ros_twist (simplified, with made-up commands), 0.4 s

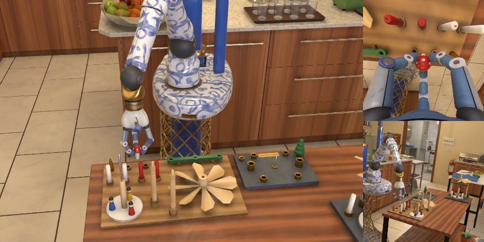R 521 -118 91, 16 3 -99, -22 -97 -6, 26, tips 0 -20 146, 17 10 146, -19 11 146. Base. Camera 1608 121 901, -84 -7 -53, -8 100 0

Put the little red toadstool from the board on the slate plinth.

twist: {linear: {x: -0.044, y: 0.234, z: 0.022}, angular: {x: 0.10, y: -0.45, z: 0.06}}
gripper: {position: 0.011}
thumb: {thumb_x: 0.000, thumb_y: 0.000, thumb_z: 0.000}
index: {index_x: 0.000, index_y: 0.000, index_z: 0.000}
middle: {middle_x: 0.000, middle_y: 0.000, middle_z: 0.000}
cmd_vel: {linear: {x: 0.000, y: 0.000}, angular: {z: 0.000}}
